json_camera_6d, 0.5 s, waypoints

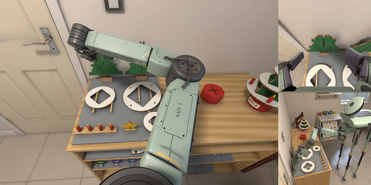R -206 -182 694, -4 1 100, 100 -4 4, 116. Base. Head -3 46. Camera 594, 0 -70 -72
{"arm": {"position": [-0.206, -0.182, 0.694], "rotation": [-0.036, -0.999, 0.012, 0.999, -0.035, 0.036], "gripper": 0.116}, "base": [0.000, 0.000, 0.000], "head": [-0.050, 0.799]}

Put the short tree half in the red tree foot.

{"arm": {"position": [-0.214, -0.195, 0.768], "rotation": [-0.043, -0.999, 0.022, 0.998, -0.042, 0.041], "gripper": 0.116}, "base": [0.000, 0.000, 0.000], "head": [-0.050, 0.799]}
